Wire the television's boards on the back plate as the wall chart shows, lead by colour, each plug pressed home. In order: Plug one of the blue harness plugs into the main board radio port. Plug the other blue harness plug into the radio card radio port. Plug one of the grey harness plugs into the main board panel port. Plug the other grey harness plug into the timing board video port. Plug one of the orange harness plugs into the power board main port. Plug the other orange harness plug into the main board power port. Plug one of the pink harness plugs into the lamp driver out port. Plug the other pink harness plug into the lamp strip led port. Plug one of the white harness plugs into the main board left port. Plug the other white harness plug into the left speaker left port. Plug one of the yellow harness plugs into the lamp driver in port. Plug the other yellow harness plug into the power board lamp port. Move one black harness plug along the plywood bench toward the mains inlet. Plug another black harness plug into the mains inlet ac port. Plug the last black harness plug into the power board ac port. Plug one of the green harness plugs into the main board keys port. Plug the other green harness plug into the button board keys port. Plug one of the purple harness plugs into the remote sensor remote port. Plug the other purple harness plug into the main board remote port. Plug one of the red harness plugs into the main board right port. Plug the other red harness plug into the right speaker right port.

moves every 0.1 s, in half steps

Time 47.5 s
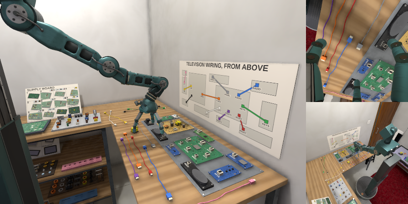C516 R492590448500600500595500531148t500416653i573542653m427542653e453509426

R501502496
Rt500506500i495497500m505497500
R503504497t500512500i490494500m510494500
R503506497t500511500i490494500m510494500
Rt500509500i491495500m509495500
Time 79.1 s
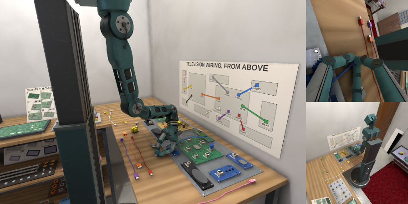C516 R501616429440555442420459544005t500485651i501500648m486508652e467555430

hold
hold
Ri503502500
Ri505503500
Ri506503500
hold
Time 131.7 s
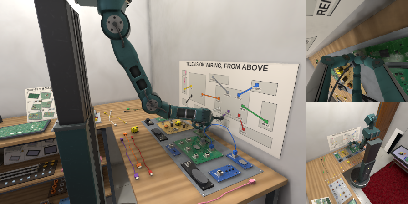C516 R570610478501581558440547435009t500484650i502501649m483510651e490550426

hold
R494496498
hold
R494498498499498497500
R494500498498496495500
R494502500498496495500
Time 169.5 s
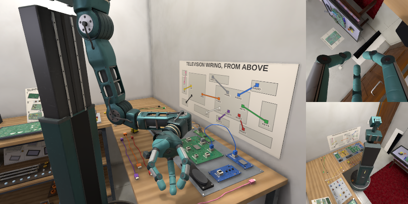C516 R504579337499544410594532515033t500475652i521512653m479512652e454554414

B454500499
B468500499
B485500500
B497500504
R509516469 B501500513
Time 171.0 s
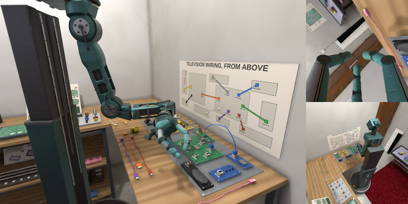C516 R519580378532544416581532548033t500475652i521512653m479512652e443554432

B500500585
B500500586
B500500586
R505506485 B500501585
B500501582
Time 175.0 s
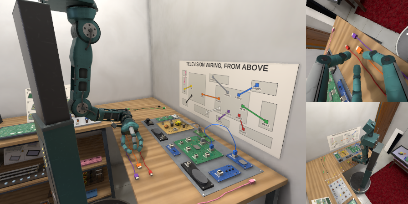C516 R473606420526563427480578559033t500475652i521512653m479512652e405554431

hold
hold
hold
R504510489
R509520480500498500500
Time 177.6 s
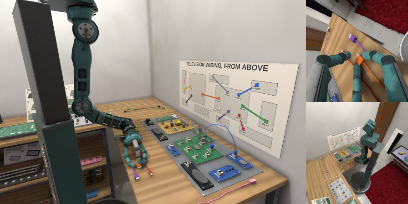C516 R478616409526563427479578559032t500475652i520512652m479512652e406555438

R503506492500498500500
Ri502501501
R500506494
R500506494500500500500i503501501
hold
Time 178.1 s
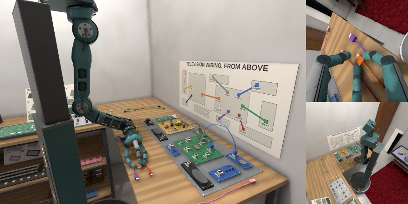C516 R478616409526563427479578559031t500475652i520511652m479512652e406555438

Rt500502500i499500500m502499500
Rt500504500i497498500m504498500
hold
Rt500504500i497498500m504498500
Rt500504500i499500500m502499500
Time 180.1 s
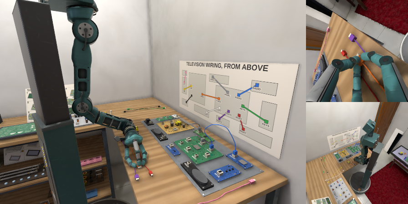C516 R478616409526563427479578559009t500501650i516509651m484509652e406555438

Rt500523482
hold
Rt500520485
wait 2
Rt500490502
Rt500489501
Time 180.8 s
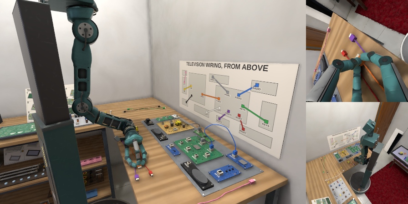C516 R478616409526563427479578559009t500502648i515509651m485509652e406555438

Rt500490499
Rt500492501
Rt500500501
Rt500504501
hold
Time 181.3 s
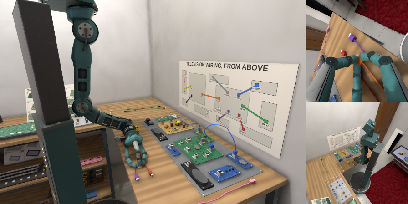C516 R478616409526563427479578559011t500494649i515509651m485509651e406555438

hold
hold
R499486496
R499470496
R499452497499502502500
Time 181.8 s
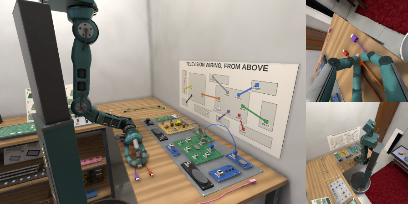C516 R478613409526563427479578559009t500496649i515509651m485509651e404554437

R503436499497504501500
R507416505495510502500
R510402508493514506500
R510394512495514507500
R509390512496514505500
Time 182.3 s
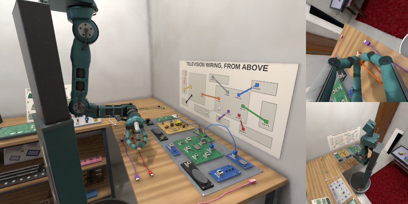C516 R480591411518561423480579558009t500496649i515509651m485509651e403554436

R506388513496512505500
R504388512496508505500
R503388514497504503500
R505388515499504502500
R506388517501502503500
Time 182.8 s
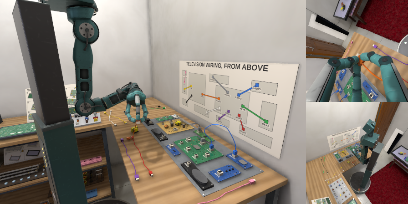C516 R481561416511561421482579558009t500496649i515509651m485509651e410555439

R507390522504498501500
R512394530508494501500
R521404542513490500500
R536438560521482501500
R550480574530476500500
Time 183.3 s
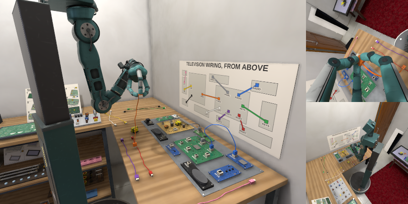C516 R486537427515569429476572565009t500496649i515509651m485509651e428555449

R557520578533474502500
R555544576536474500500
R553560571538474501500
R554566569540476502500
R552572566541480504500
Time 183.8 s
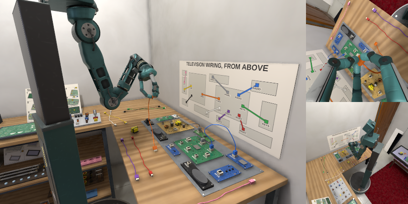C516 R501547448527587459459549577009t500496649i515509651m485509651e436554455

R553574564542482507500
R556576563545486510500
R557576559548490515500
R558578557550496520500
R558578555551502525500
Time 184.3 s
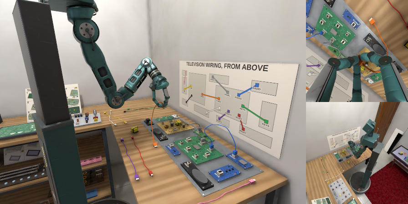C516 R515567466518598498447512584009t500496649i515509651m485509651e444552455

R558580555552506532500
R555576552553508536500
R550570548552512538500
R546564544548514537500
R536554535541512532500
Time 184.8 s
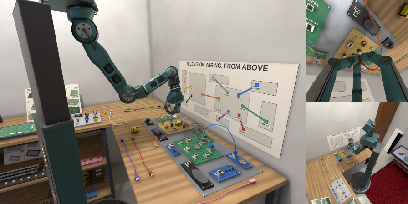C516 R528585482489591540458459581009t500496649i515509651m485509651e462544454

R526542527533510525500
R517530519524508517500
R509520510515508512500
R501510503509506505500
hold
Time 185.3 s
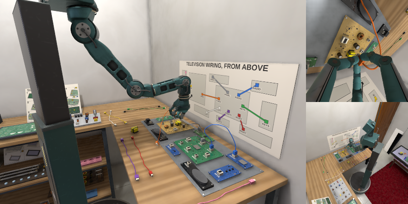C516 R533592488478579558470438573009t500496649i515509651m485509651e471539452

hold
hold
hold
R497504497
R497516497e536486519
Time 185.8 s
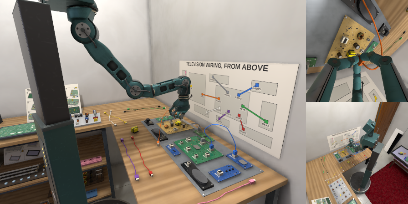C516 R533592488479579558470438573009t500496649i515509651m485509651e470539452

R497532497e536504519
R495548496e534516519
R497552497e534514517
R497548497500500500500e534512517
R497540497e534512517
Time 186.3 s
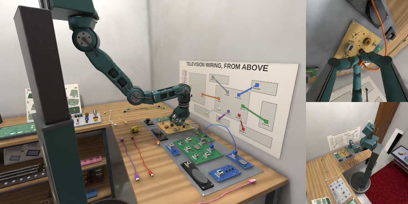C516 R533603488479579558470438573009t500496649i515509651m485509651e471549452

R495530496e534514519
Re532498516
hold
hold
hold
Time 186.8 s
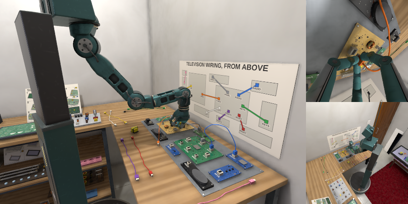C516 R533607488479579558470438573009t500496649i515509651m485509651e471554452

hold
R496506499502502501500
R496512499502504501500
R496514499502504501500
R496512499
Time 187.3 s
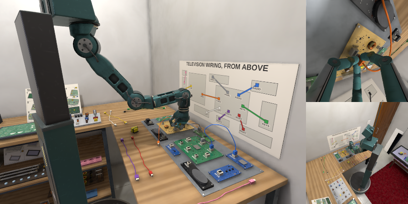C516 R533609488479578559472438573009t500496649i515509651m485509651e471554452

hold
R497502497
hold
hold
hold
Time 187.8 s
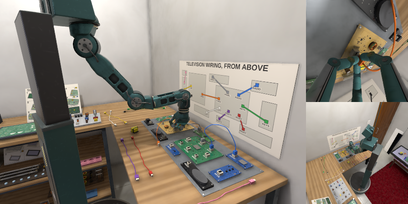C516 R533610488479578559472438573009t500496649i515509651m485509651e471554452

hold
hold
R494498498
hold
hold
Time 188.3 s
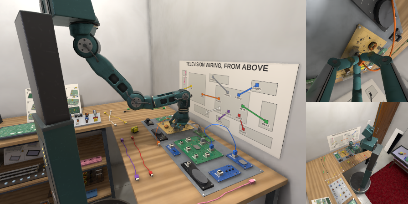C516 R533610488479578559472438573009t500496649i515509651m485509651e471554452

hold
hold
hold
hold
hold
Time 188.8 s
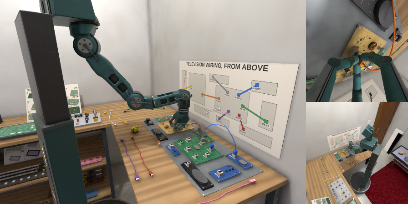C516 R533610488479578559472438573009t500496649i515509651m485509651e471554452

hold
hold
hold
hold
hold
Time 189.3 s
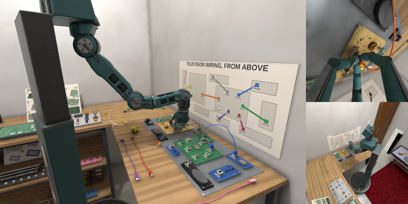C516 R533610488479578559472438573009t500496649i515509651m485509651e471554452

hold
hold
hold
hold
R496500499497502497500
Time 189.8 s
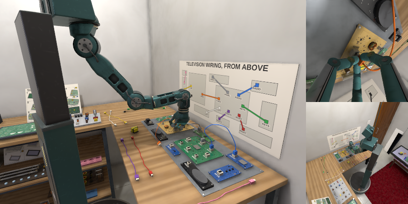C516 R533610488479578559472438573009t500496649i515509651m485509651e471554452

R496500499495502496500
R494502498493502495500
hold
R495504496
R497504497
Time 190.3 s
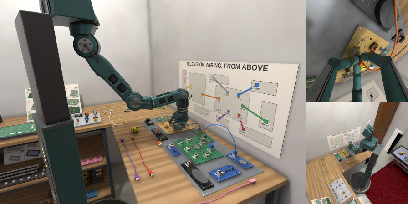C516 R533611489482581556472441576009t500496649i515509651m485509651e469555453

R497506497498500499500
R496506499
hold
R497504497
hold
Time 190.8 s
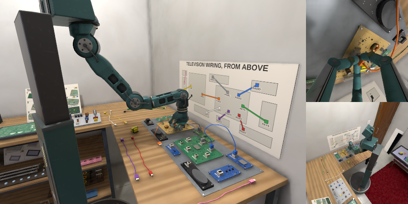C516 R533611488482581555471442576009t500496649i515509651m486508651e469555453

hold
hold
R496508499498502499500
R494512500
R493516502496500499500
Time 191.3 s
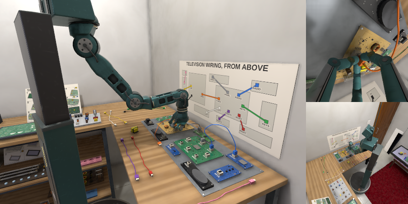C516 R533611488483582555471443577009t500496649i516509651m485508651e469555453

R495518502496500499500
R495522502494500500500
R495522502
R495522502
R494518504496502499500t500500501
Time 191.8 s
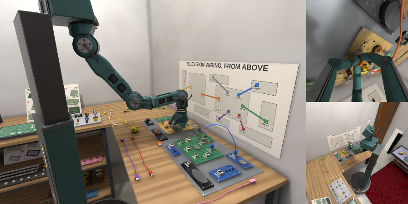C516 R533613488483583553471445578008t500498648i515509650m485508651e469555454

Rt500499502
Rt500498503
R494518504t500497503
Rt500495504
Rt500493504
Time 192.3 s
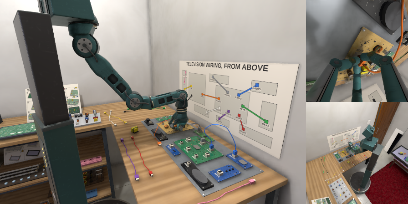C516 R533613488484584552471446579007t500499649i516509650m485508651e469555454

Rt500492504i472484480m529483479
R494514504t500497501i487492493m513492493
R495508502500500500500t500499500i500500501m500500501
R496504501t500499500i501500500m499500500
R496500499t500498500i501501500m499500500
R496496499t500497501i501501500m499501500
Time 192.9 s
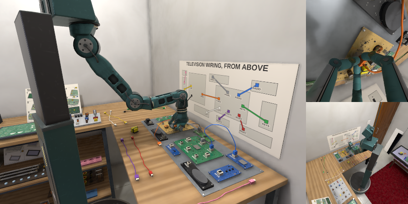C516 R533613488484584552471445579011t500499648i518510651m483510652e468556454

R496494499t500493501i503502500m497502500
R496488494t500478503i509505501m491505500
R498482489t500474503i510506501m491505500
R500472483i506504501m495503501
R504460478t500495501i501500500m500500501
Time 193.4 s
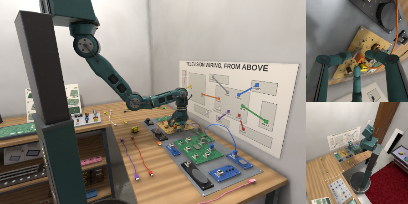C516 R533609487484584552471446579042t500473652i527516652m475515652e468556454

R507446470i497499500m503498500
R506434466t500503501i496498501
R506434466i496498500
R505442470500500500500t500501500i496498500
R502452477499496491500
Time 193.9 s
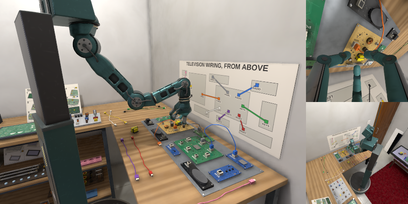C516 R535594480485584552471446579035t500475653i523513652m478513652e472553451

R496460482494494481500
R483468483486490467500
R470470483477488458500
R456474482466492453500
R443478481456496456500
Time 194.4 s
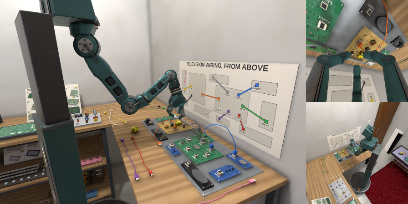C516 R531585475508593537452471583034t500475652i521512652m478513652e460561452

R431484479449500460500
R425490477445504465500
R423496476444508467500
R422502476443510469500
R422514476443510470500
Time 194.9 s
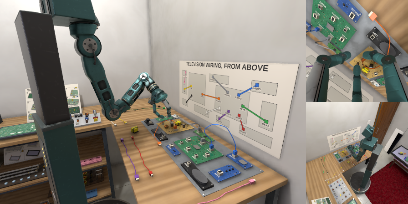C516 R514582468538592491455527585034t500475652i521512652m478513652e434569453

R422528476442508472500
R428558476444506473500
R437586479448506474500
R453594483458504480500
R469586486471502487500
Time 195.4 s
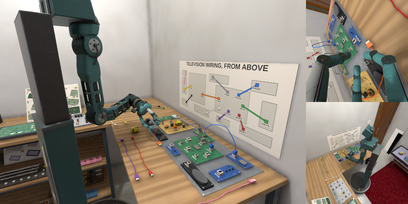C516 R498596462556566450472572563034t500475652i521512652m478513652e420571444

R478570490481500493500
R486552493489500496500
R491530495
R495512496499500502500
R496502499499500502500
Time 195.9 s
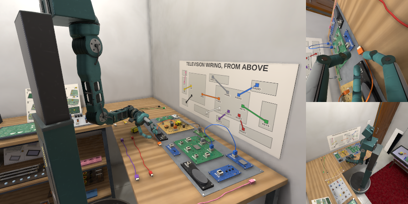C516 R495607461559558443475579556034t500475652i521512652m478513652e420571444

hold
hold
R508510490
R520518482
R527526474502498501500
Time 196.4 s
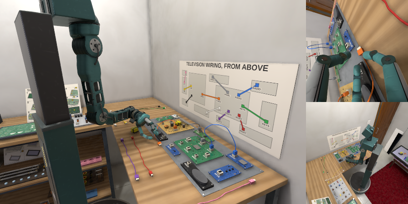C516 R497608459558558443475579555034t500475652i521512652m478513652e421571445

R530528471
R524528470
R516524474
R508518479
R504512484
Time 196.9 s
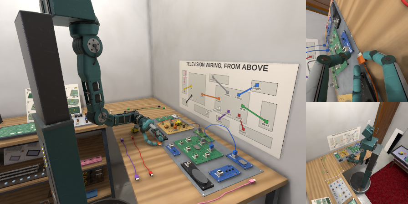C516 R503615453559559444474579556034t500475652i521512652m478513652e421571445

R501506492
hold
hold
R499504497t500503500i498499500m504498500
R499506497t500506498i492495497m508496497
Rt500515493i481489490m519489490
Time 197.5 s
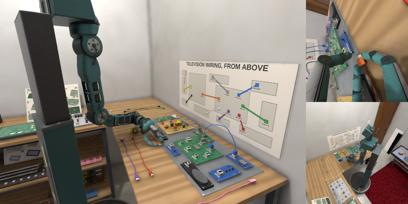C516 R503615452559559444474579556028t500478652i519511652m480511652e421571445

Rt500522489i473484483m527485483
R497504497t500515493i479488487m521488488
Rt500503499i483490490m518490491
Rt500482510i505503503m498501503
Rt500482509m497502503
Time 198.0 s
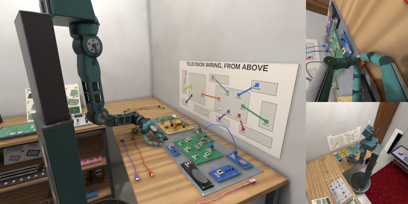C516 R504616452559559444475579556015t500491647i516509651m482510651e421571445

Ri505503503m497501503
Rt500499501i502501501m498501501
Rt500504500i501500500m499500500
hold
Rt500504501
